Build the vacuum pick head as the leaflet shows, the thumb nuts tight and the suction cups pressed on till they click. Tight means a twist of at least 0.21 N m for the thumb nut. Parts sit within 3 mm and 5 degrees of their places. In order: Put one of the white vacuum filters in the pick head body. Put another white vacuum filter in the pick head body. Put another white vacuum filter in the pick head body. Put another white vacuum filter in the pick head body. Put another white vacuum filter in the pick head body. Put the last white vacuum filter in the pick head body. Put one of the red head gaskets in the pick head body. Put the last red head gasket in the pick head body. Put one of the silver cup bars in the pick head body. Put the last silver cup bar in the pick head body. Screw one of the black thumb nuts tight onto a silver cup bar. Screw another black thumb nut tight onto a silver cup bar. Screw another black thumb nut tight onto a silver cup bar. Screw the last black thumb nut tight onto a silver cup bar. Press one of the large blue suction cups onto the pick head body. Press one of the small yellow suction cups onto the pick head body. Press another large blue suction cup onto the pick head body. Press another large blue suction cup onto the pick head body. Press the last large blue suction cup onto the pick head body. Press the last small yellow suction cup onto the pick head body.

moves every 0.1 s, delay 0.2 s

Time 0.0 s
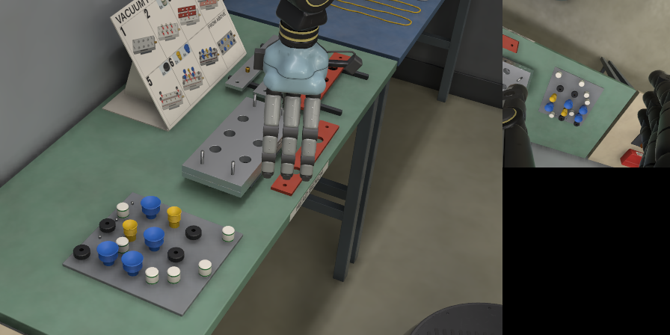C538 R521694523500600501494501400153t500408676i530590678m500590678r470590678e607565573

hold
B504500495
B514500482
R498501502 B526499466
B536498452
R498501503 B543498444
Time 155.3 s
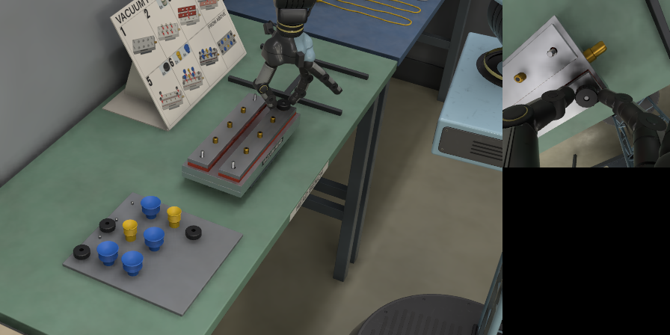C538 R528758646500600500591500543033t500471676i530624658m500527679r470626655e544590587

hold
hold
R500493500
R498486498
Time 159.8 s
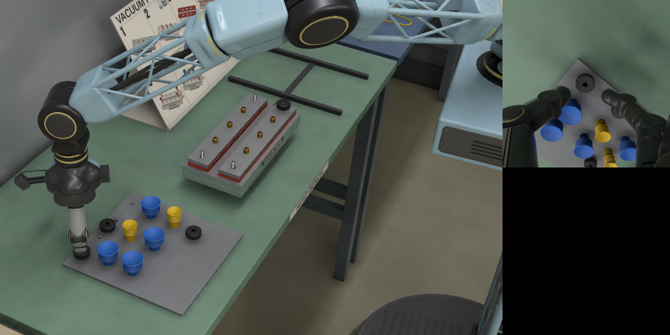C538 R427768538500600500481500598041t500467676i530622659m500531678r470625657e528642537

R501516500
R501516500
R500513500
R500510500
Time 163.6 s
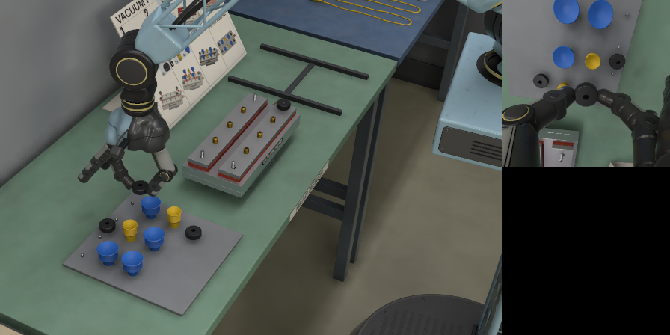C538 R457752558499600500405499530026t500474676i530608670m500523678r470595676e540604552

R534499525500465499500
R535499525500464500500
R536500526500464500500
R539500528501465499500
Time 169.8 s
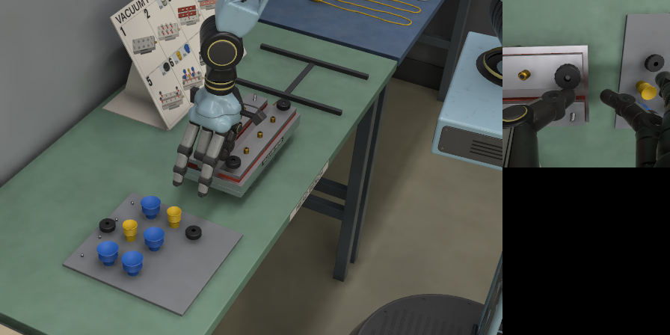C538 R492758587499600500449500414034t500473675i530597675m500529678r470597675e547587589

R519501480
R507500478t500502500
R497500479t500504500
R486500483t500506499
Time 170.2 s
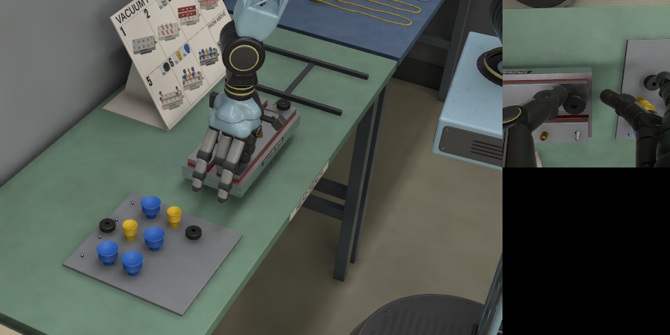C538 R502759581500600500449500414044t500462676i530597675m500529678r470597675e550584587

R478500490t500507499
R473499502t500508499
R473500514t500505499
R483500522t500501500
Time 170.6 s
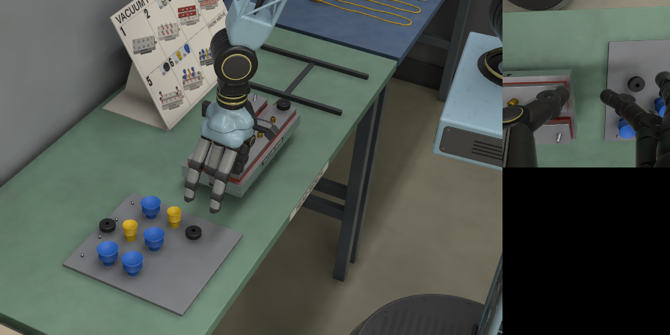C538 R496758574500600500448500414038t500468675i530597675m500529678r470597675e548586582

R493500524t500498501
R505501523t500496501
R514501519t500494501
R522501510t500492502
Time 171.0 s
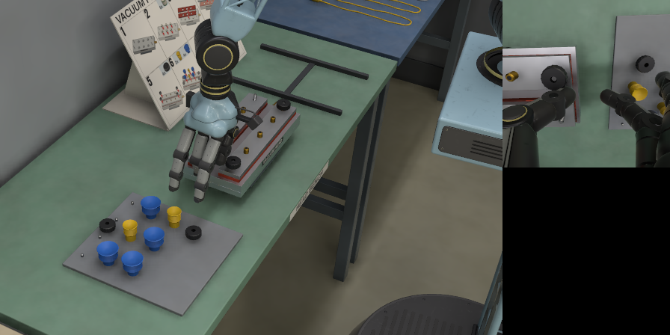C538 R490758583500600500449500414032t500474674i530597675m500529678r470597675e546588587

R527501500t500492502
R528501488t500494501
R519501480
R507500477t500501500
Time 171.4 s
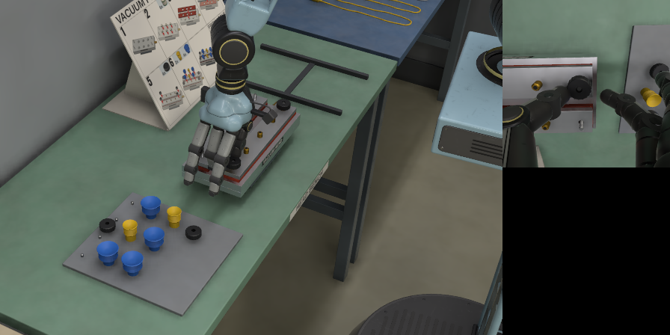C538 R500758585499600500449500414042t500464676i530597675m500529678r470597675e549584589

R497500478t500504500
R486500483t500506499
R478500490t500508499
R475500501t500507499
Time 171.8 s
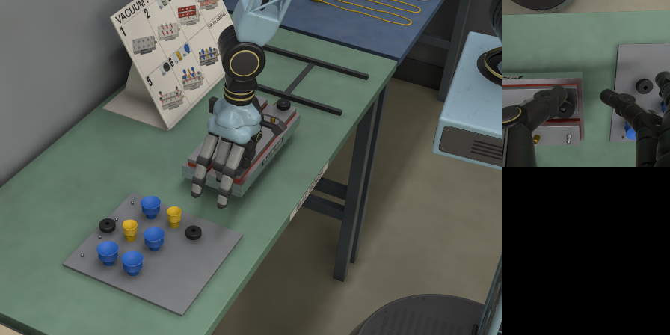C538 R501758577500600500449500414045t500461677i530597675m500529678r470597675e550584584

R470500513t500508498
R479500524t500502499
R493500526e498502514
R504500525t500497501
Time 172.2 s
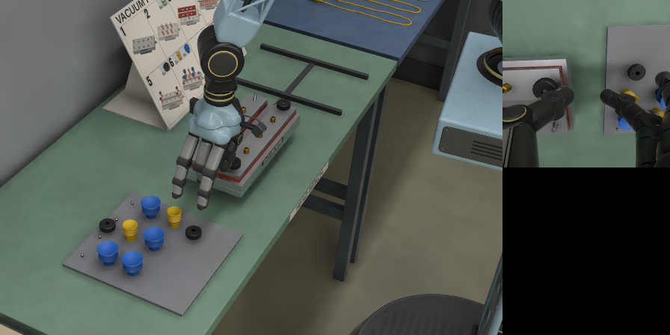C538 R490758578500600500448500414034t500472675i530597675m500529678r470597675e547587584

R511501524t500495502
R522501516t500495502
R529500504t500495501i500502499r500502499
R520499498t500497500i500514492m500501500r500515492
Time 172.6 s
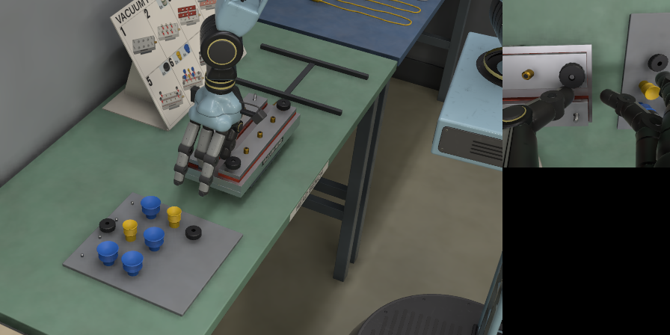C538 R493759588500600500449500414036t500471675i530597675m500529678r470597675e547587590

R507500499i500517490r500517490
Ri500516490r500516490
Ri500513491r500513490
Rt500501500i500512491m500499500r500512490
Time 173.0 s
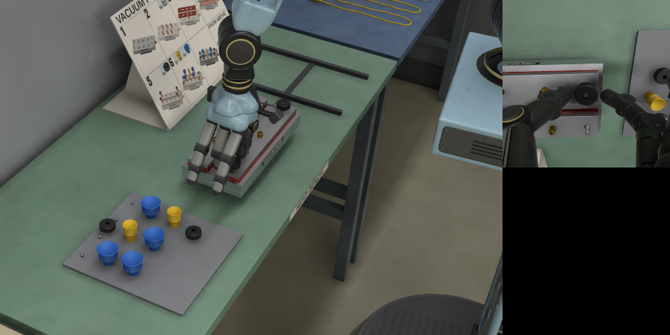C538 R500759588500600500449500414040t500467676i530611667m500530678r470611668e549584591

Rt500505500m500495500r500508493
Rt500508500m500492500
Rt500511500m500490500
R500500500t500502500m500499500
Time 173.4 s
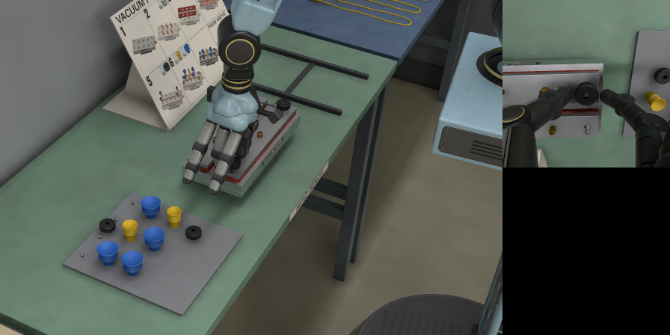C538 R500759588500600500449500414035t500469676i530624658m500527678r470624658e549585591

Rt500504498i500499501m500491496r500498502
Rt500513494i500495504m500477490r500494505
Rt500522491i500491507m500466484r500493506
Ri500492506r500492506
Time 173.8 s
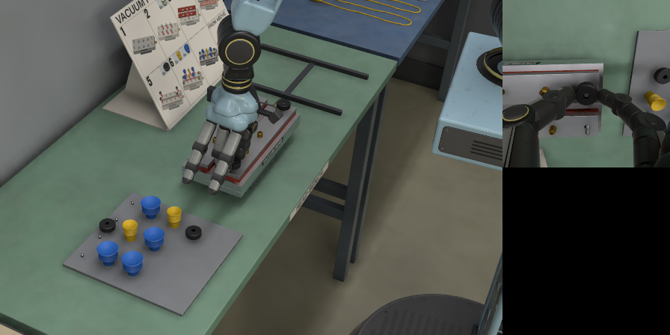C538 R500759588500600500449500414026t500474675i530623659m500523677r470622659e549585591

Rt500522491i500492506m500467485r500492506
Ri500492505r500492506
Ri500492505r500492505
Ri500492505r500492505
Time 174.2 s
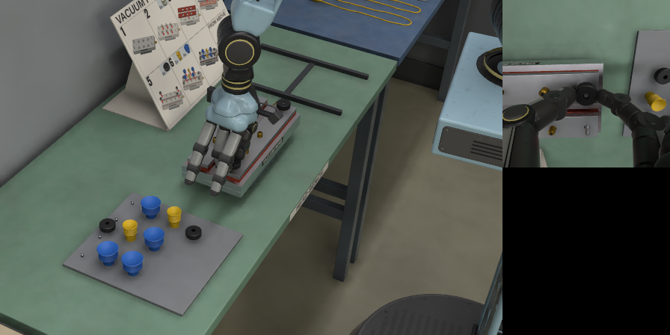C538 R500759588500600500449500414024t500475675i530614666m500523677r470614665e549585591

Ri500492505r500492505
Ri500492505r500492505
Ri500509494r500509494
Ri500513491r500513491
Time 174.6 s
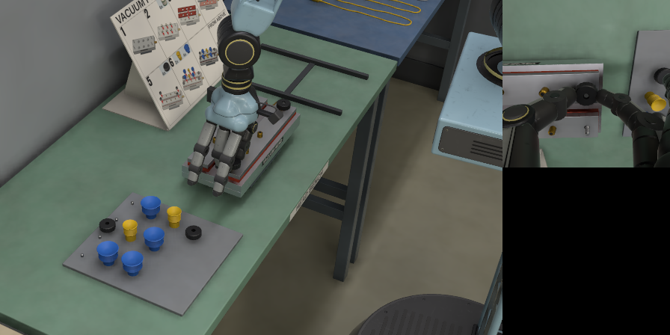C538 R500759588500600500449500414024t500475675i530604672m500523677r470604672e549585591

Ri500513491r500513491
Ri500513490r500513490
hold
Ri500507495r500508494
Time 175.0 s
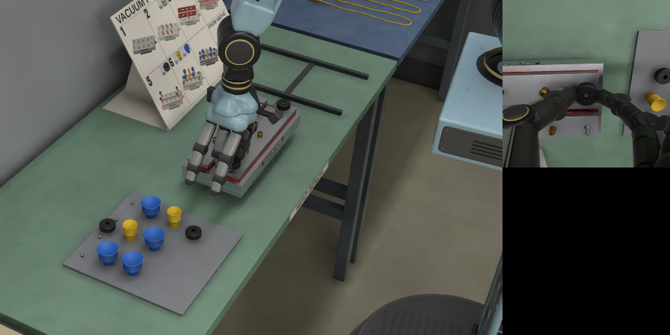C538 R500759588500600500449500414024t500475675i530615664m500523677r470615664e549585591

Ri500504497r500505496
Ri500503497
hold
hold
R500499501500515500500
